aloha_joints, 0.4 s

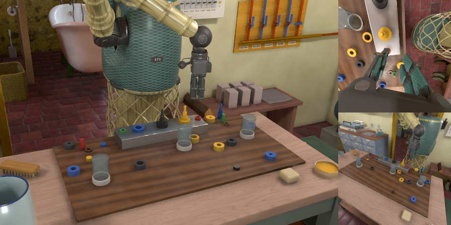R joints 133 17 54 117 -58 -57 4, 585 51 163, 1 -1 -100, -96 29 -1, 38. Torso joints 623. Camera 1878 -521 731, -85 30 -42, 32 95 3
[2.315, 0.292, 0.935, 2.039, -1.014, -1.002, 0.070, 0.34, 0.623]

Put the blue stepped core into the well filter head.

[2.203, 0.165, 1.070, 1.988, -1.079, -1.032, -0.315, 0.34, 0.624]
